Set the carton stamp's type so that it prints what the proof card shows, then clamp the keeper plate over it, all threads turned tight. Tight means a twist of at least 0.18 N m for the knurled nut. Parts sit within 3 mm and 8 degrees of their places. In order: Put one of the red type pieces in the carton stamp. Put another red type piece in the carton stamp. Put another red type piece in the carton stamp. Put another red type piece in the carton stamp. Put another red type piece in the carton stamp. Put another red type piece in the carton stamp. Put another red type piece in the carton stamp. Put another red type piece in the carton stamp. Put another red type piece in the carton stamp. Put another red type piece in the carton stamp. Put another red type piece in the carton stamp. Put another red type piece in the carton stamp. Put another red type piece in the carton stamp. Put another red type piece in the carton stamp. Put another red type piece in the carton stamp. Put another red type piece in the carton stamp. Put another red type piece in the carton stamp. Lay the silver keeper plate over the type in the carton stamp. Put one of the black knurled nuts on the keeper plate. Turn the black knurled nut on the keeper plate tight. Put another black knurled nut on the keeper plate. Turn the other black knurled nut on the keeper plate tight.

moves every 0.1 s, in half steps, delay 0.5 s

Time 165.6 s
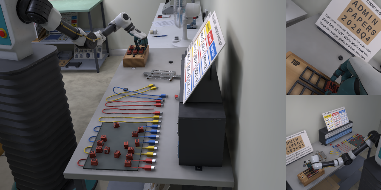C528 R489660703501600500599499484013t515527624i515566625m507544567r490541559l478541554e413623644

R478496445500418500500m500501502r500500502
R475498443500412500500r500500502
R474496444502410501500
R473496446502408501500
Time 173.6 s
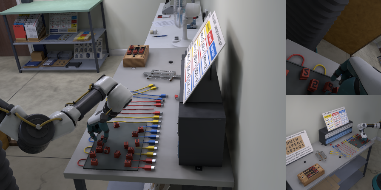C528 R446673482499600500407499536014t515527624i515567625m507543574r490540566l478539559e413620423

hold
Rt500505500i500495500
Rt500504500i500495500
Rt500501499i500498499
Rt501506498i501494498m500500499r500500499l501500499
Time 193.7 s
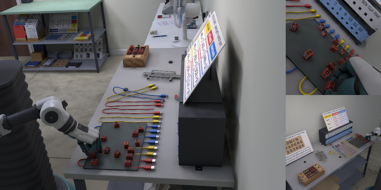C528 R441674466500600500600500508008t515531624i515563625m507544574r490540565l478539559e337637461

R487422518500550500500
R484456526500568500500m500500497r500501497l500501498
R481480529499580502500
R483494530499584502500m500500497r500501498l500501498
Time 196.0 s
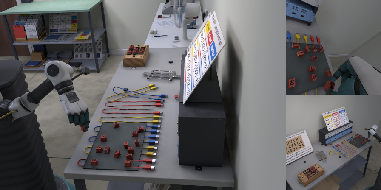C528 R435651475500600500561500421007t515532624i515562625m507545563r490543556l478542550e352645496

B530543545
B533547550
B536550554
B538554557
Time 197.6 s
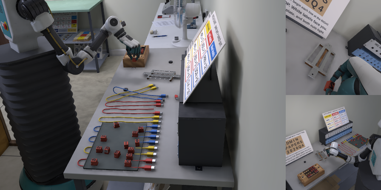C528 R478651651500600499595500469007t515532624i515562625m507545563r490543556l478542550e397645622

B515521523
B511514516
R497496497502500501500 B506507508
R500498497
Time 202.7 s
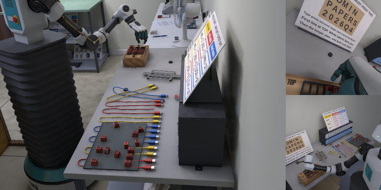C528 R494651708499600499582500443013t515527624i515567625m506544572r490540563l479539559e416629678

hold
hold
B499499498
B497495494
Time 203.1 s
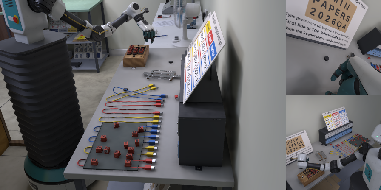C528 R501651709499600500574500432013t515527624i515567625m507544574r490540565l479539559e419624681

B495491489
B492487484
B489483478
B487480474
B485477470
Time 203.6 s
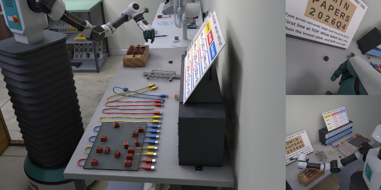C528 R502651708500600500574500432013t515527624i515567625m507544574r490540566l479539559e419624681

R496496502 B482474465
B480471461
B479469458
B477466455
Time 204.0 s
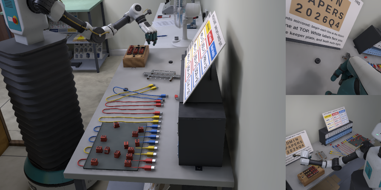C528 R505651694500600500570500429013t515527624i515567625m507544574r490540566l479539559e422624670

B476464453
B475462451
B474462450
B473461448
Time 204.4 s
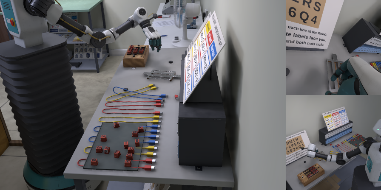C528 R510651663499600500563500422013t515527624i515567625m507544574r490540566l479539559e425624648

B473462448
B473462448
B474462449
B475462450
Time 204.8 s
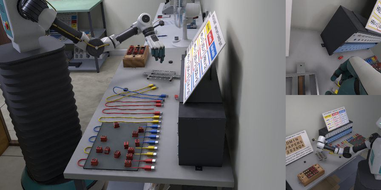C528 R513651614499600500549500413013t515527624i515567625m507544574r490540566l479539559e425624608

B475463451
B476465454
B477467456
B480470460
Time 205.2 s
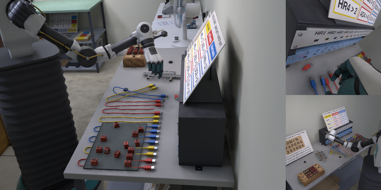C528 R506651566500600500535500406013t515527624i515567625m507544574r490540566l479539559e419624575

B481472462
B483475467
B485477471
B488481475
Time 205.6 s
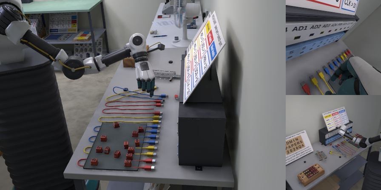C528 R496651528499600500522500402013t515527624i515567625m507544574r490540566l479539559e412624552

B491485480
B493489485
B495493490
B498497495
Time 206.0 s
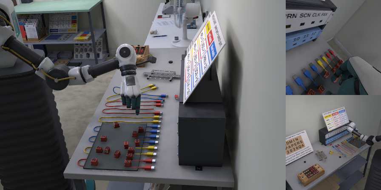C528 R481651492500600500510500400013t515527624i515567625m507544574r490540566l479539559e400624525

hold
hold
hold
hold
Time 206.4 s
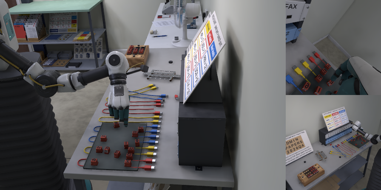C528 R473651478500600500504500400013t515527624i515567625m507544574r490540566l479539559e396624517

hold
hold
hold
R497516503
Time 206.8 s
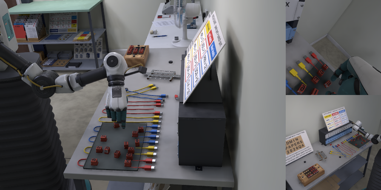C528 R472651476499600500504500400013t515527624i515567625m507544574r490540566l479539559e395624515

R499540504
R499570504
R499588504
R496582505
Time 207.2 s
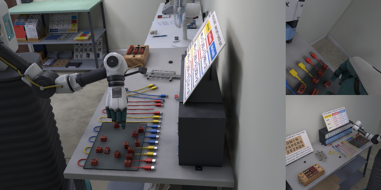C528 R472651476500600500504500400013t515527624i515567625m507544574r490540566l479539559e395624515

R496560505
R497536503
R497522503
R499510502
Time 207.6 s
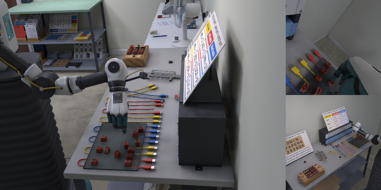C528 R472661476499600500504500400013t515527624i515567625m507544574r490540566l479539559e393626516

hold
hold
hold
hold
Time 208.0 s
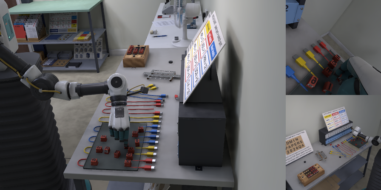C528 R472673477499600500503500400013t515527624i515567625m507544574r490540566l479539559e392628517

hold
R497494500
hold
hold
hold
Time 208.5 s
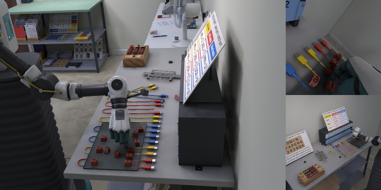C528 R472675477500600500504500400013t515527624i515567625m507544574r490540566l479539559e392628517

Rt501503500i500496500
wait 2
Rt500503500i500496500
hold
Rt500499500i499500500
Rt500503499i500496498m500500499r500500499
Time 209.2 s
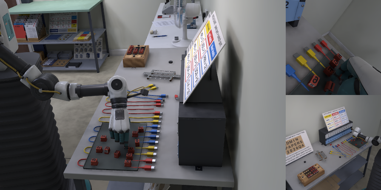C528 R472674477500600500504500400011t515528624i515565625m507544574r490540566l479539559e392628517

Rt500507498i501492497m500500497r500500497l501500497
R496480502i501493498
R496454502m500500497r500500497
R501420508498496499500m500500497r500500497l501500497
R508390522500490500500t501507499m500500497
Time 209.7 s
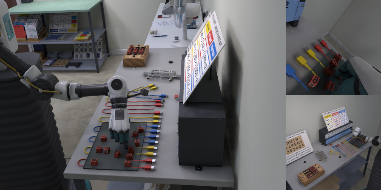C528 R472674477500600500504500400008t515530624i515563626m507544574r490540566l479539559e392628517

R518392550500478500500m500500497r500500497
R531424581500462500500m500500497r500500497l500500498
R544460610500448500500
R550484623500442500500t501508498i501493498m500500497r499501498l500501498
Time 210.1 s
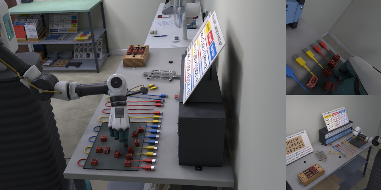C528 R472671477500600500504500400007t515530624i516561625m507544571r491540563l479539557e391628517

R552492628500440500500
R549496622500442500500m500500497l500501499
R540496604500450500500
R528498576501464498500m500501498r500501499l500501499
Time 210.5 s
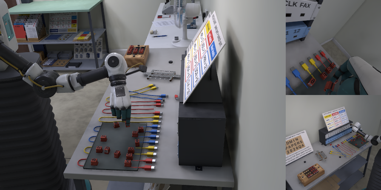C528 R476652485500600500519500402007t515531624i515561625m507544567r491540559l480539554e394626521

R515498541501480498500
R504498517
Rr500502499l500501500
hold
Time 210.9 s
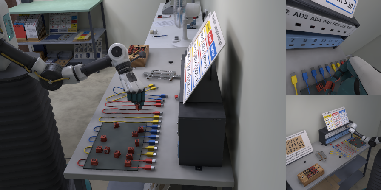C528 R488650513499600500560500420007t515531624i515561625m507544564r490540557l479540552e396623537

hold
hold
B502505507
B506513518
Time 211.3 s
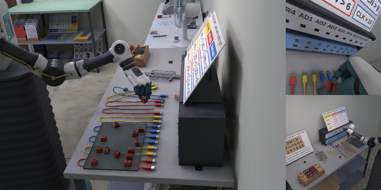C528 R491650521499600500570501428007t515531624i515561625m507545562r490541556l478541551e396623540

R501496508498500499500 B510523530
B514532542
B517540553
B520546562
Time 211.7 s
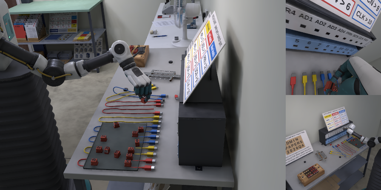C528 R491650522500600501570501429007t515531624i515561625m507545562r490543556l478542551e397623541

B521551569
B522555573
B523557576
B522556576
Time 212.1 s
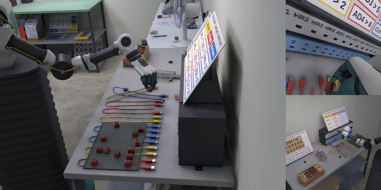C528 R500650557500600500578500438007t515531624i515561625m507545562r490543556l478542551e404623564

B522555574
R495496496 B521552569
B519547562
B516540554
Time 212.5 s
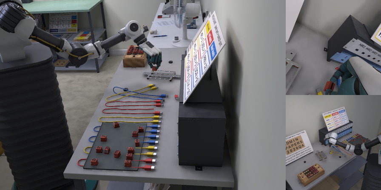C528 R506650620500600500590500456007t515531624i515561625m507545562r490543556l478542551e409623605

B513532543
B510523531
B506513519
hold
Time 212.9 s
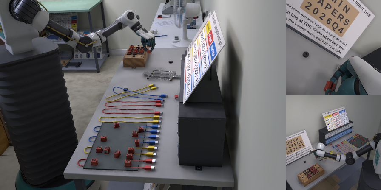C528 R497650680500600500597500476007t515531624i515561625m507545562r490543556l478542551e406623645

hold
hold
hold
hold
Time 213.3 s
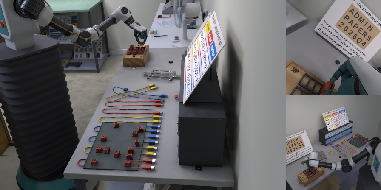C528 R488650707500600500599500486007t515531624i515561625m507545562r490543556l478542551e402623662

hold
hold
hold
hold
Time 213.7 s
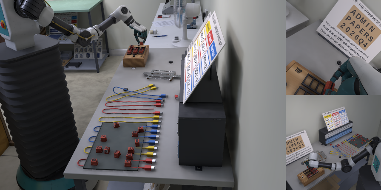C528 R489650707500600500599500486007t515531624i515561625m507545562r490543556l478542551e402623664

R503514500500502503500
R507530501500502506500
R504534501
R500526500
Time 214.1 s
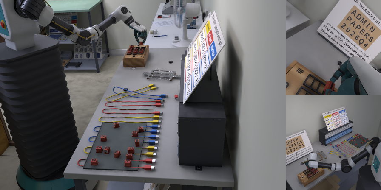C528 R488650708500600500599500486007t515531624i515561625m507545562r490543556l478542551e402623664

R496514499
hold
hold
hold
